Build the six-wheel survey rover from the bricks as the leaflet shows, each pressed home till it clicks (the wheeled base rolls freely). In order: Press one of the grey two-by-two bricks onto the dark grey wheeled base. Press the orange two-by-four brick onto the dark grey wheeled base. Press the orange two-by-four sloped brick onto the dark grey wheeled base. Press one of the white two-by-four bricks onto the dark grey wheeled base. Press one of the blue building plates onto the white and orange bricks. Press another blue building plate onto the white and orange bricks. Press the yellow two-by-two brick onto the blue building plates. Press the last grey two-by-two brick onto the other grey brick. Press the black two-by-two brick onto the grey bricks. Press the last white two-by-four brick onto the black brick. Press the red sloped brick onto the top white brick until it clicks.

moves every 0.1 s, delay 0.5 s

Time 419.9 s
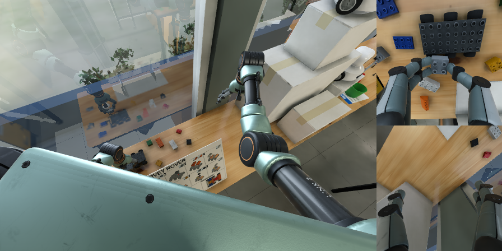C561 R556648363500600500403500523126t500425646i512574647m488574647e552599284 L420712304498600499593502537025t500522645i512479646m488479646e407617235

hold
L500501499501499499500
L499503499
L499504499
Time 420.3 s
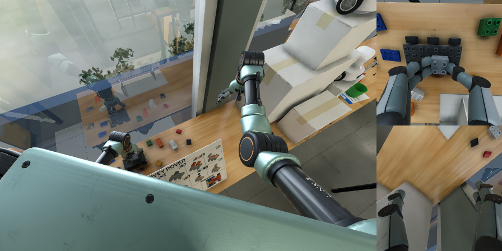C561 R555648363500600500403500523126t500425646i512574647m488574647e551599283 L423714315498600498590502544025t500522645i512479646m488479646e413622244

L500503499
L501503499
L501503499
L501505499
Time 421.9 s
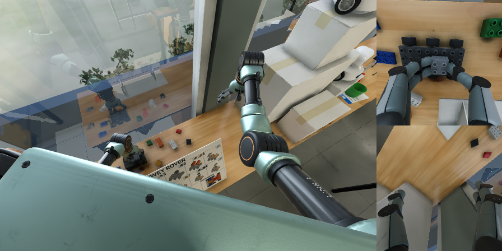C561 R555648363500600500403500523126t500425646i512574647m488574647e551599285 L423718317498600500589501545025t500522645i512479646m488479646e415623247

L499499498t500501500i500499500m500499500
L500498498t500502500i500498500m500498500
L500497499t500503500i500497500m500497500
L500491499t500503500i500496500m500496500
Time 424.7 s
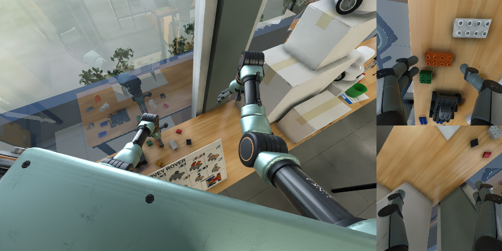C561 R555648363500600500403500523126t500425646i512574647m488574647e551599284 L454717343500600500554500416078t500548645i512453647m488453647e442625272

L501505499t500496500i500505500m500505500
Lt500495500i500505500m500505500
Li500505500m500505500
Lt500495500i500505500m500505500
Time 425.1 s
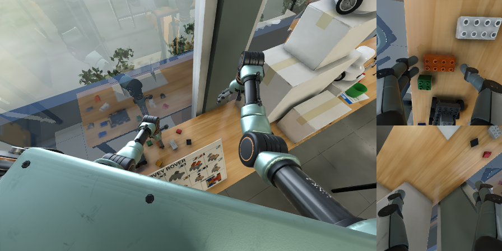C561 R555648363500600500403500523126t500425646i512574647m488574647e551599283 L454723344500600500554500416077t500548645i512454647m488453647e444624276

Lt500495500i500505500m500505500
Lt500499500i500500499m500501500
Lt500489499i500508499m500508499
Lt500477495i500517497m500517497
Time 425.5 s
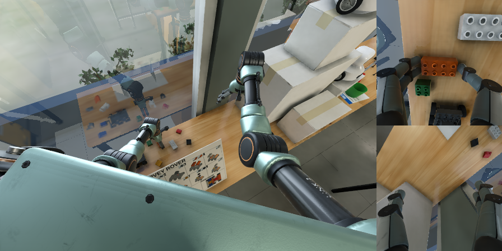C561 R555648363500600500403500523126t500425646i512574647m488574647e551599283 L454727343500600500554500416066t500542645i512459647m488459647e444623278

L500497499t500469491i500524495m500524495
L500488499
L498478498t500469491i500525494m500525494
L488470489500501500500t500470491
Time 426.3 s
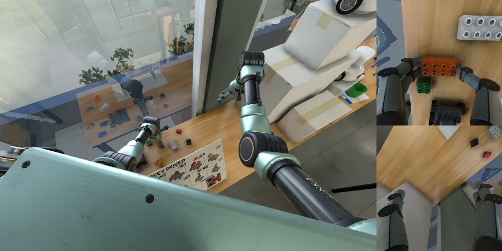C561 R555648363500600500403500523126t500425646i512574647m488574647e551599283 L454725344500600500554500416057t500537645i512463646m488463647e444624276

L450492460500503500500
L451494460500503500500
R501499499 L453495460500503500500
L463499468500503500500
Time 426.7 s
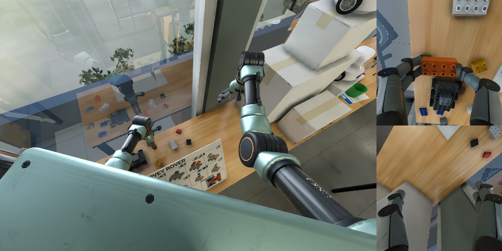C561 R555648363500600500403500523126t500425646i512574647m488574647e551599284 L444712335500600501552501415057t500537645i512463646m488463647e434627263

L478504480
L490506491
hold
hold
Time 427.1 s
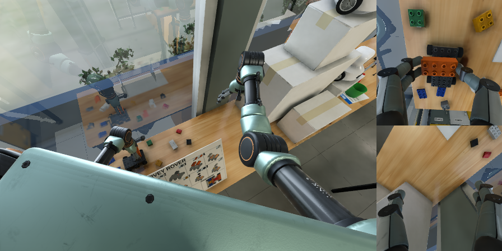C561 R556648363500600500403500523126t500425646i512574647m488574647e552599284 L426710321500600501549501413057t500537645i512463646m488463647e414622247

hold
L502501498500501500500
L503504498
L502507499
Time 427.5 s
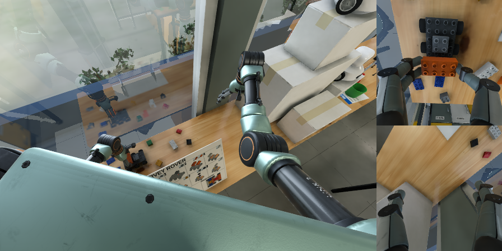C561 R556648363500600500403500523126t500425646i512574647m488574647e552599284 L415711312500600501546501411057t500537645i512463646m488463647e404617241

L502509500500500501500
L502509500
L503508499
L501505499
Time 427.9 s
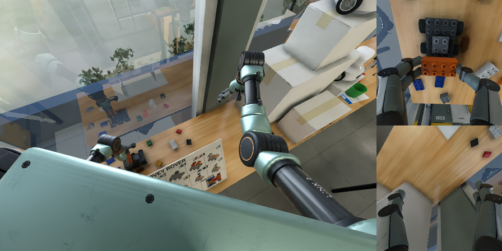C561 R556648363500600500403500523126t500425646i512574647m488574647e552599284 L415712311500600501545501411057t500537645i512463646m488463647e404617241

L501503499
L501502499
L501503499
L500506499
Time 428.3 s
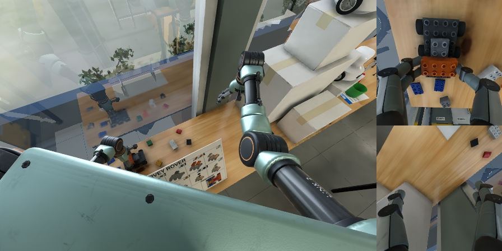C561 R556648363500600500403500523126t500425646i512574647m488574647e552599284 L416716312499600501545501411057t500537645i512463646m488463647e407619242

L500508499
L500511499
L499514498
hold
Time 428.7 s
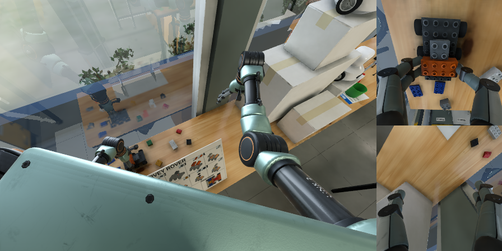C561 R556648363500600500403500523126t500425646i512574647m488574647e552599284 L416718312499600501545501411057t500537645i512463646m488463647e409620242

hold
hold
hold
L498507496
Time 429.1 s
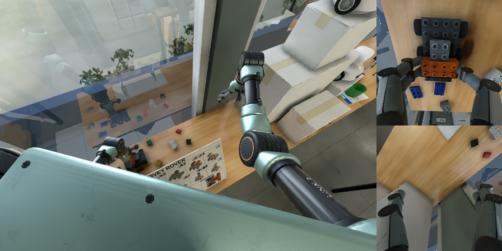C561 R555648364500600500403500523126t500425646i512574647m488574647e551599285 L416719314499600501545502411057t500538644i512464646m488464646e409620245

L498502496
L498499496
L498497497
L500495497
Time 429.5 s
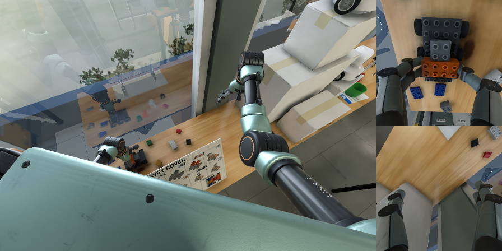C561 R555648364500600500403500523126t500425646i512574647m488574647e551599285 L416719314499600502545502411057t500539644i512465645m488465645e409620245

L501493498
L501494498
L500495499
hold
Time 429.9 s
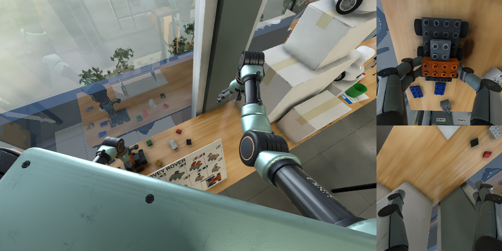C561 R556648363500600500403500523126t500425646i512574647m488574647e552599284 L416718312499600501545501411057t500538644i512464646m488464646e409620243

hold
hold
hold
L501500499
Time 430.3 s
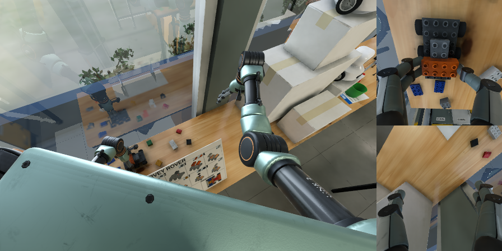C561 R556648363500600500403500523126t500425646i512574647m488574647e551599284 L416716312499600501545501411057t500538644i512464646m488464646e408619242

L500501500501500500500
L501503501
L501503500
L502504500
L501504499
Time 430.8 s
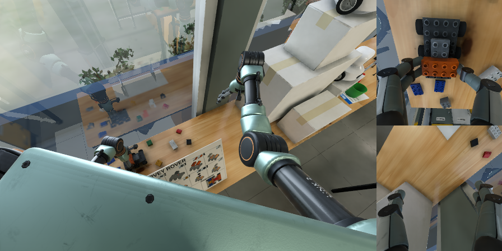C561 R556648363500600500403500523126t500425646i512574647m488574647e552599284 L416716312499600501545501411057t500538644i512464646m488464646e408619242

L501505499
L500507498
L500510498
L499513498
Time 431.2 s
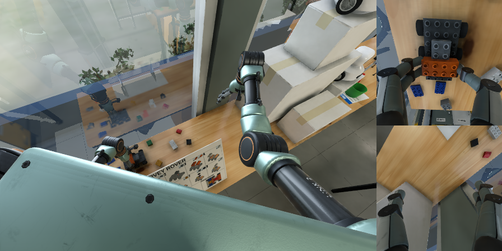C561 R556648363500600500403500523126t500425646i512574647m488574647e552599284 L416717312499600501545502411057t500538644i512464646m488464646e409620242

L499512498
hold
L498510497
hold
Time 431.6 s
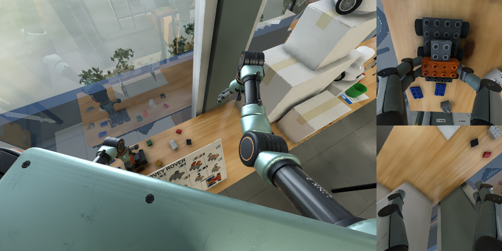C561 R555648363500600500403500523126t500425646i512574647m488574647e551599284 L416719313499600502545502411057t500538644i512464646m488464646e409620244

L498509497
L498506497
L498502497t500476495i500518497m500518497
L498500497t500492499i500506499m500506499
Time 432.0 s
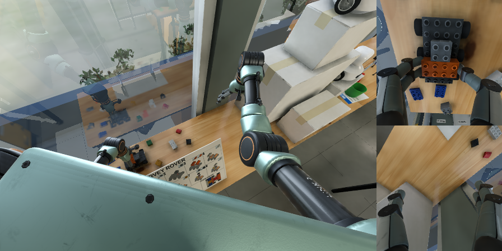C561 R555648364500600500403500523126t500425646i512574647m488574647e551599285 L416720314499600502545502411057t500538644i512464645m488464646e410621245

L499498498t500501500i500499500m500499500
L499498498t500502500i500498500m500498500
L500496498t500503500i500497500m500497500
L500487498t500503500i500496500m500496500
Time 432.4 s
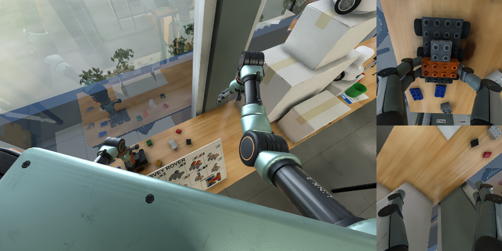C561 R555648364500600500403500523126t500425646i512574647m488574647e551599285 L416720314499600502545502411057t500538644i512464645m488464646e410621245

L501476496t500504500i500495500m500495500
L502465483t500506501i500492501m500492501
L504463467
L507478449500501500500
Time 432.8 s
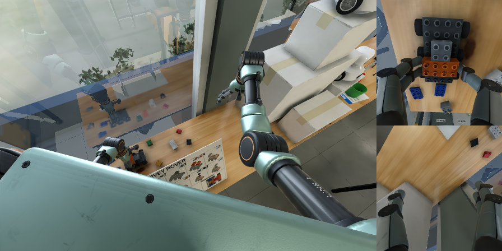C561 R556648363500600500403500523126t500425646i512574647m488574647e552599284 L417719312499600501545502411061t500541645i512462646m488462646e410620243

L509496438500502499500
L510508433499502499500t500501500
L509511434
L509512434499501500500
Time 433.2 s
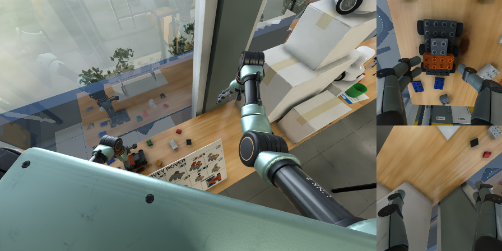C561 R556648363500600500403500523126t500425646i512574647m488574647e551599284 L416711310499600502545502411070t500545645i512457646m488457646e404617238

L509512434499502500500
L509513434
L508513438500502500500
L506514454
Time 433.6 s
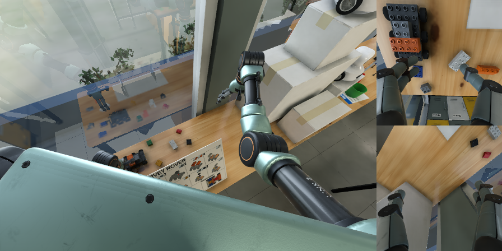C561 R556648363500600500403500523126t500425646i512574647m488574647e552599284 L420707287500600501543501410078t500548645i512453647m488453647e399608221

L504513474
L502508492500501499500
hold
hold
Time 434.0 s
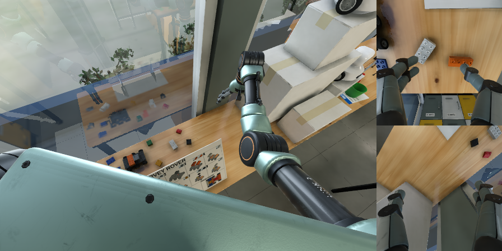C561 R556648363500600500403500523126t500425646i512574647m488574647e552599284 L424712261500600500542500409078t500549645i512453647m488453647e405601203

hold
L501505499
L501512499500500501500
L501518500
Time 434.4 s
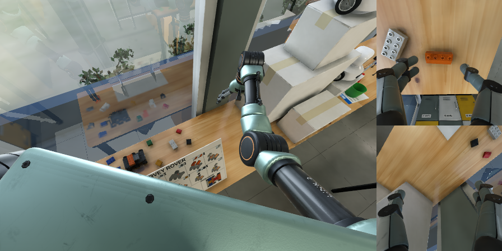C561 R556648364500600500403500523126t500425646i512574647m488574647e552599285 L425717248500600500540500408078t500549645i512453647m488453647e411599197

L501519499t500495500i500504500m500504500
L500516499i500505500m500505500
L500512499t500495500
L500506499t500496500i500505500m500505500
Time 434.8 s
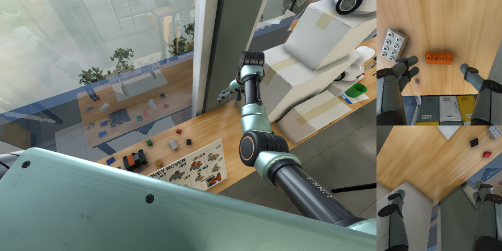C561 R556648363500600500403500523126t500425646i512574647m488574647e552599284 L425717248500600500540500408078t500549645i512453647m488453647e411599197

Lt500496500i500505500m500505500
Lt500496500i500505500m500505500
Lt500495500i500505500m500505500
Lt500495500i500505500m500505500
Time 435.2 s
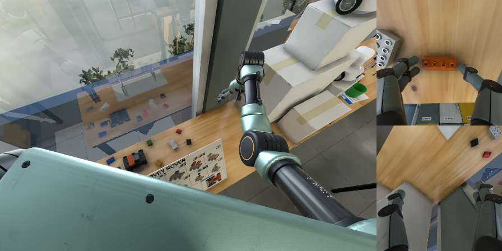C561 R556648363500600500403500523126t500425646i512574647m488574647e552598284 L425725248500600500540500408073t500546645i512455647m488455647e415604200

Lt500499500i500501500m500501500
Lt500489499i500508499m500508499
Lt500477495i500517497m500517497
Lt500469491i500524494m500524494
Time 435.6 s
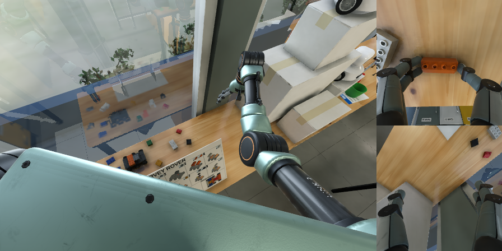C561 R556648363500600500403500523126t500425646i512574647m488574647e552599284 L425727248500600500540500408064t500542645i512460647m488460647e416605201

L500493499
L501486500500501500500t500469491i500525494m500525494
L501476503500508500500
L501471508500518500500
L502473518500530500500
L503480528500539500500
L503488535500543500500
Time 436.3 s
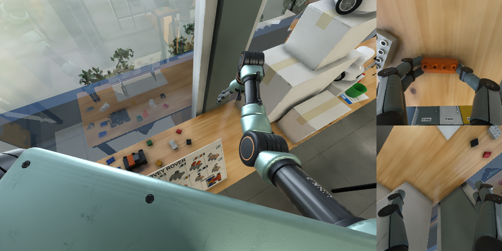C561 R556648363500600500403500523126t500425646i512574647m488574647e552599284 L425726248500600500540500408057t500538645i512463646m488463647e415605201

L503493536500543500500
L503495536500544499500
L504496536500544499500
L504497536500544500500
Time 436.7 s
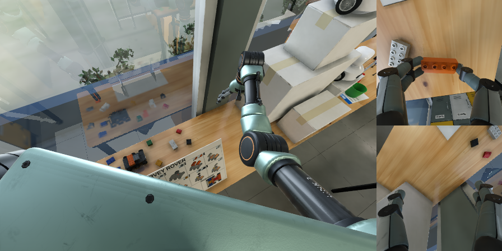C561 R556648363500600500403500523126t500425646i512574647m488574647e552599285 L426716252500600500517500401057t500538645i512463646m488463647e411600199

L504497536500544500500
L503496537500544500500
L503496537500544500500
L504496536500544500500
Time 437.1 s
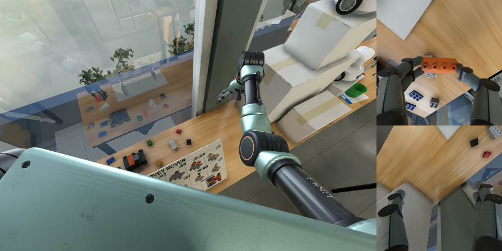C561 R556648363500600500403500523126t500425646i512574647m488574647e552599284 L427712267500600500457500410057t500537645i512463646m488463647e408605206

L504497536501545500500
L503497536501544500500
L503496536500543500500
L503496537500544500500
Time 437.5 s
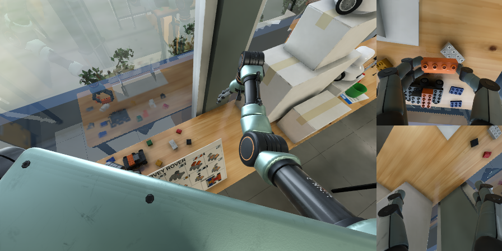C561 R556648363500600500403500523126t500425646i512574647m488574647e552599284 L428711282500600500412500452057t500537645i512463646m488463647e409612217

L504497536500544500500
L504498536500544500500
L504499534500542500500
L503503524500533500500
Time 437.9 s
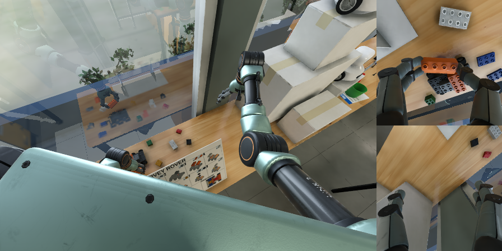C561 R556648363500600500403500523126t500425646i512574647m488574647e552599284 L429710297501600500401501512057t500537645i512463646m488463647e411618227

L502506510500521500500
L501505501501510500500
hold
L500499498
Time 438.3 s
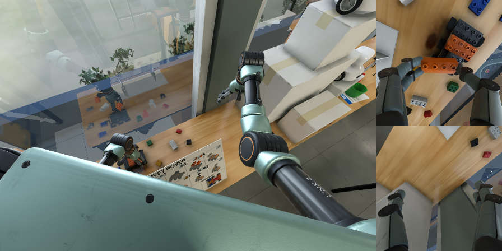C561 R556648363500600500403500523126t500425646i512574647m488574647e552599284 L430710313500600499426501568057t500537645i512463646m488463647e415622240

L500499500500500500500
L500499500
hold
hold
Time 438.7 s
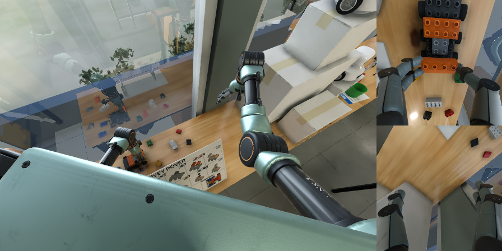C561 R556648363500600500403500523126t500425646i512574647m488574647e551599283 L430712319500600499454501589057t500537645i512463646m488463647e418624246

L501501498
L501503498501501501500
L501507499
L501509499
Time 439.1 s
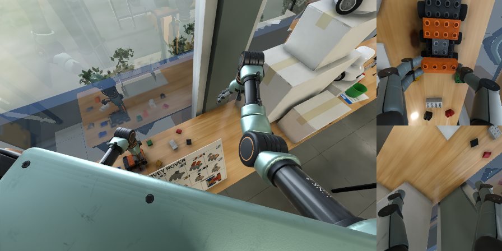C561 R556648363500600500403500523126t500425646i512574647m488574647e551599284 L430712320501600499454501589057t500537645i512463646m488463647e418624247

L500509499
L499508499
L499505498
L500503498
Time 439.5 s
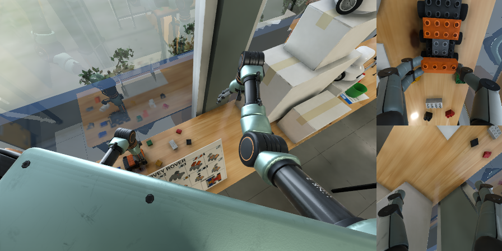C561 R556648363500600500403500523126t500425646i512574647m488574647e551599284 L431713319500600499454501589057t500537645i512463646m488463647e418624247

L500502499
L500503499
L500505499
L500508499
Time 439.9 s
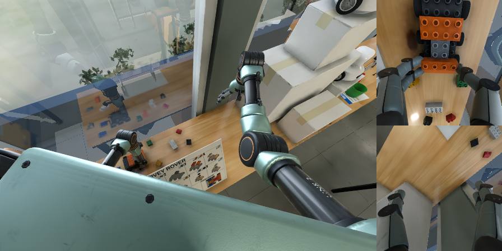C561 R556648363500600500403500523126t500425646i512574647m488574647e551599284 L430716319500600500455500589057t500537645i512463646m488463647e420625248

L500511498
L500513498
hold
hold
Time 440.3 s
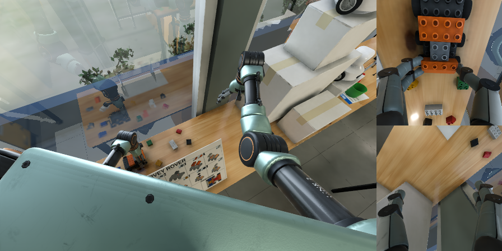C561 R556648363500600500403500523126t500425646i512574647m488574647e551599284 L430718319500600500455500589057t500537645i512463646m488463647e421625248

hold
hold
hold
L498506496
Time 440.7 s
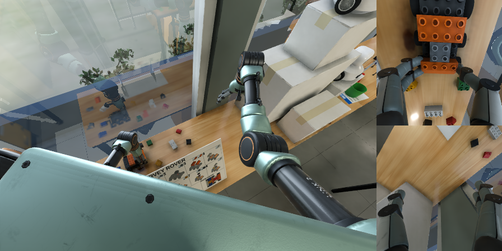C561 R555648363500600500403500523126t500425646i512574647m488574647e551599285 L430720320500600500455500589057t500537645i512463646m488463646e421625250

L498502496t500477495i500519497m500519497
L498500497t500492499i500507500m500507500
L499498497t500501500i500499500m500499500
L500498498t500502500i500498500m500498500
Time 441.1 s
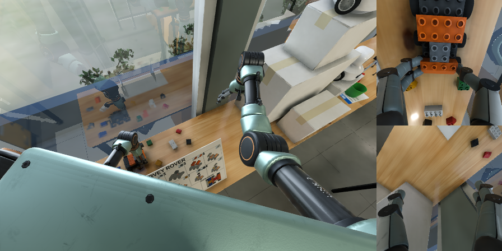C561 R555648364500600500403500523126t500425646i512574647m488574647e551599285 L430720321500600500455500589057t500537645i512463646m488463646e421625251

L500496498t500503500i500497500m500497500
L501488499t500503500i500496500m500496500
L500478498500499500500t500508500i500493500m500493500
L499463494500494500500t500506500i500495500m500495500
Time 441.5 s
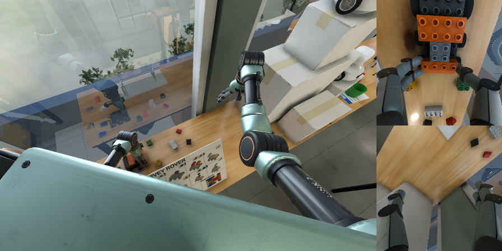C561 R556648363500600500403500523126t500425646i512574647m488574647e551599284 L430719320500600500455500589058t500537645i512462646m488462646e421625249

L498455487500488500500t500504500i500497500m500497500
L494467470500481500500t500503500i500497500m500497500
L490487453500475500500
L488501443500472500500
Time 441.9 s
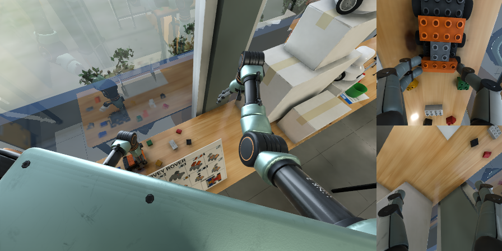C561 R556648363500600500403500523126t500425646i512574647m488574647e551599284 L430717319500600500455500589064t500541645i512459646m488459646e420625248

L488504441500472500500
L488505443500472500500
L489508443500471500500
L490519451500472500500
